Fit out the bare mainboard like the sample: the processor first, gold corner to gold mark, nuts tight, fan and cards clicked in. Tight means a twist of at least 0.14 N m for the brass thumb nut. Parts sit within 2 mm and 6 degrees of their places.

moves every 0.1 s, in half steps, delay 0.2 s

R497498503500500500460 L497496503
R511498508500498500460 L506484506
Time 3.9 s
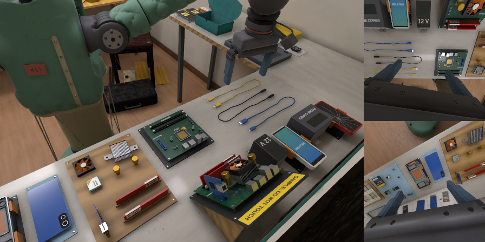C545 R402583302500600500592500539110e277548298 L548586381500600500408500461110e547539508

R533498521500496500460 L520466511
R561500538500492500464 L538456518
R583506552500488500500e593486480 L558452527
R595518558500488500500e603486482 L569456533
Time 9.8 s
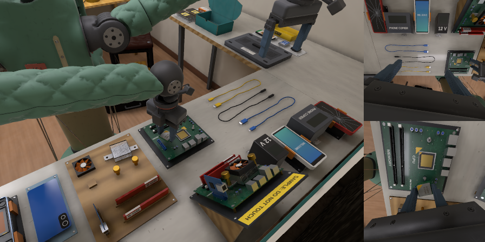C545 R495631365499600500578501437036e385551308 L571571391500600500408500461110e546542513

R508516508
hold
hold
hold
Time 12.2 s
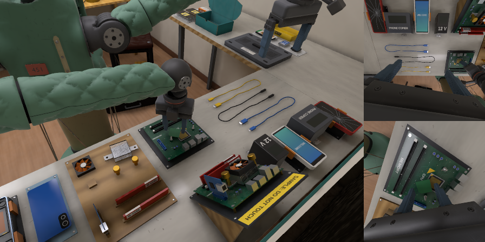C545 R499635374500600500598500481048e391558310 L571571391500600500408500461110e546542513

R494510500
R496514499
R497512500
R497508503
R497504503e510506504
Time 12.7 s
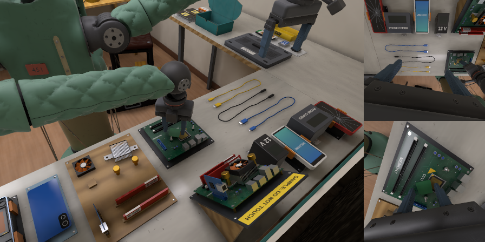C545 R498637374500600500598500481048e391559309 L571571391500600500408500461110e546542513

hold
R497498500
R497498500500498500486
hold
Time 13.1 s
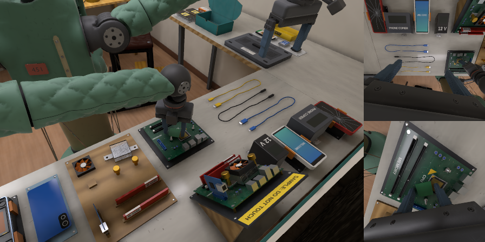C545 R498639374500600500598500481048e392559310 L571571391500600500408500461110e546541513

hold
hold
hold
R499496501500502500497
hold
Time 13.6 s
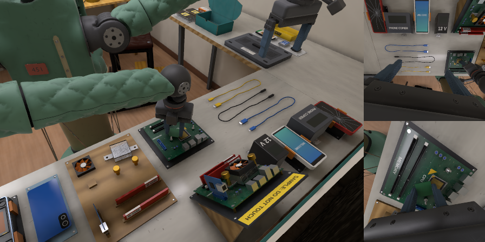C545 R498639374500600500598500481036e392559310 L571571391500600500408500461110e546541513

hold
R496490501
R496482501
R497470500
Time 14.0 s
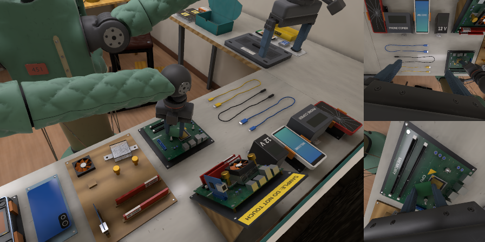C545 R498639374499600501598501481036e392559310 L571571391500600500408500461110e546541513

R499458501
R499442501
R499430501
R497430500
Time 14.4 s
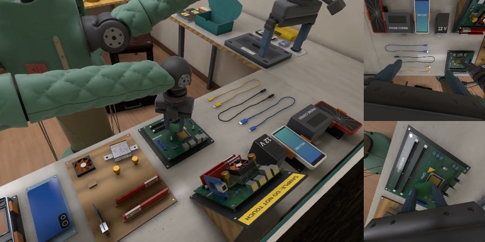C545 R498632374500600500598501481036e391557310 L571571391500600500408500461110e546541513

R496438501
R496458501
R499476501
R499488501
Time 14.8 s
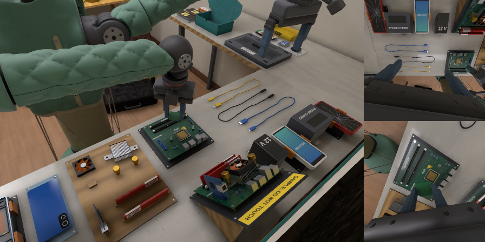C545 R498618374500600500598500480036e389550311 L571571391500600500408500461110e546541513

hold
hold
hold
R499488499501500499500 L487494499497498506460
R499478496503500497500 L477492494494498511460
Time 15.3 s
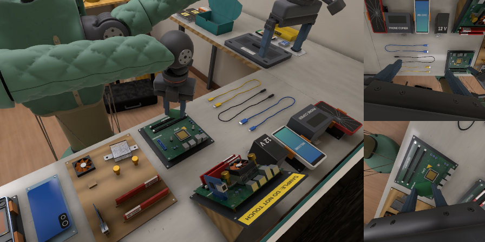C545 R498617374500600501598501481036e389549311 L571571391500600500408500461110e546541513

R500464492508504494500e490506493 L465490487489496520460
R501450487518508490500e479514482 L452486480482492530461
R503436483527512487500 L439484476476490538500
R506428480534514483500 L429480472473490544500
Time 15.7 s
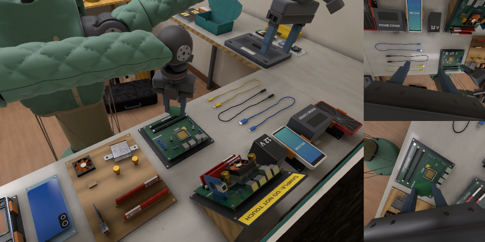C545 R499609372504600508597498477036e384549309 L564569388485598491411482458050e548546513

R507416479541518479500 L422478467469488551500
R507410479545520477500 L417474465467488555500
R510406479549522476500 L414470465466486559500
R511400477554522475500e460570466 L412468463463486562500
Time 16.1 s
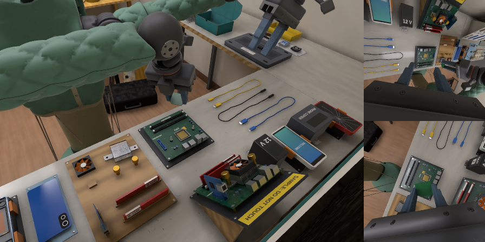C545 R501595368518593531594493466036e376555302 L550566382458586471425449458049e552559515

R510398476554522475500 L415466463463486562500
R510400476555524473500 L421466466465486561500e513666470
R508408477554522475500 L428468470466488557500e501650470
R507412479551522475500 L432470472467488555500e493640470
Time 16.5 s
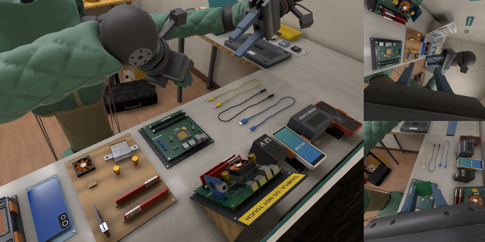C545 R504573362541570559585494448036e366568294 L533559373431548446461413471049e557591512

R507420482548520475500 L441470475470488550500e489628463
R506434486544518479500 L448474476475490542500e486630446
R506450489538516482500 L453480476479492535500e484618436
R504468493530514484500 L462482476484494524500e489578449
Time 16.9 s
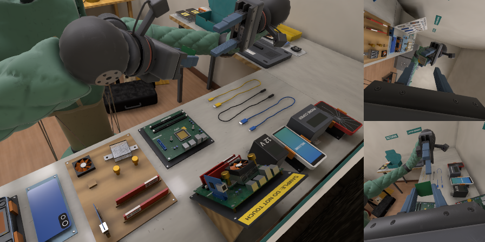C545 R506556357562535570575502434036e359583290 L519553367426506433499400491049e557620506

R500480500523510489500 L466486477490496516500
R497488503514506492500 L470490479e500522466
L475492483499500501500e500520460
L477494483e501516465
